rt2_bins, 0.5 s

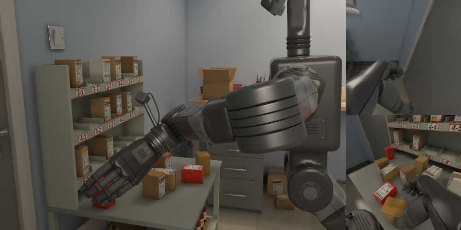R 366 -359 834, -28 58 -77, 90 43 0, 69, tips 15 5 125, 21 89 125, 4 89 125, -13 89 121, -27 90 109. L 444 417 962, 77 0 -64, 0 -100 0, 75, tips 15 -2 125, 21 -92 126, 4 -92 125, -13 -92 122, -28 -94 108. Base. Camera 103 998 1237, 27 -94 -19, -96 -28 -1

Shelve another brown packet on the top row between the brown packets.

0 122 141 89 128 128 128 70 128 128 128 128 128 128 128 128 128 128 128 128 128 128 128 128 128 128 128 128 128 55 128 128 128 128 128 128 128 128 128 128 128 128 128 128 128 128 128 128
